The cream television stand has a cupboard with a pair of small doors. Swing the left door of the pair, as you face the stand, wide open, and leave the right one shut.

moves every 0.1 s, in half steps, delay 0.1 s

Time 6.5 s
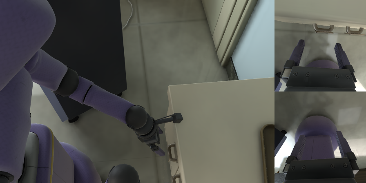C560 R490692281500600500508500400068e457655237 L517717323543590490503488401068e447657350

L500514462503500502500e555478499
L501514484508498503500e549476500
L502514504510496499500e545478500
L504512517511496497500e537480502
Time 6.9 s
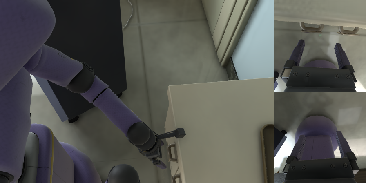C560 R490692281500600500508500400068e457655237 L518720316542591494504492400068e458653350

L505506522511496497500e531482500
L506502518508496498500e523486498
L503500511e514492497
L499500506503498499500e507496497
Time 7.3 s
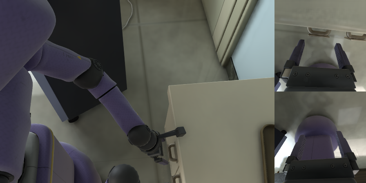C560 R490692281500600500508500400068e457655237 L520723321544590503508499400068e464649351

hold
L498498499500500500500
hold
L500498500
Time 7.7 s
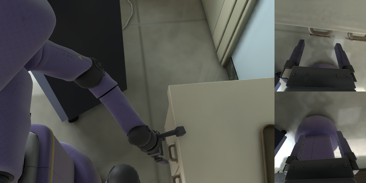C560 R490692281500600500508500400068e457655237 L520723321544590504508500400068e464648351

L508506503499500497500
L520518503500500493500
L525522501501500491500
L522520502501500491460
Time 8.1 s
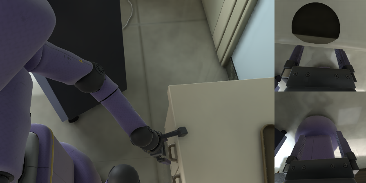C560 R490692281500600500508500400068e457655237 L523726322547588504508500400068e465649348

L515512502501500494460
L506504501499500497460
L500500500500500500460
L498498499500500500490
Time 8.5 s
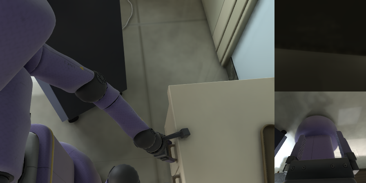C560 R490692281500600500508500400068e457655237 L526728322549587504508500400052e467649341

L498498499500500500490
L497498501498500499490
hold
hold
L498498499
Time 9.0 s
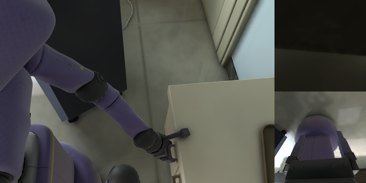C560 R490692281500600500508500400068e457655237 L526728322550587504508500400052e467649341

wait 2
L488500500500506500500
L478500501500514500500
L463500503499522502500
L452500505500530504500
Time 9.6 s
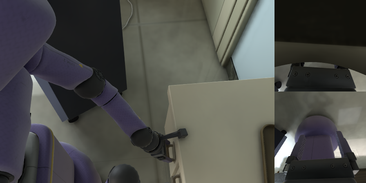C560 R491692281500600500508500400068e457655237 L523729322550587501502500400052e465650344

L446500511500534504500
L441500515500538504500
L440500521501540506500
L440500524501538506500
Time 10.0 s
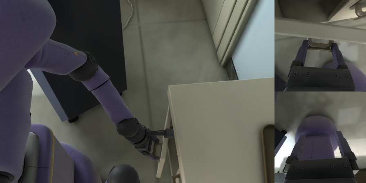C560 R490692281500600500508500400068e457655237 L511729325547588489476500403052e459649357

L444500529501538506500
L447500533503538507500
L449500536503536507500
L451500540504536505500
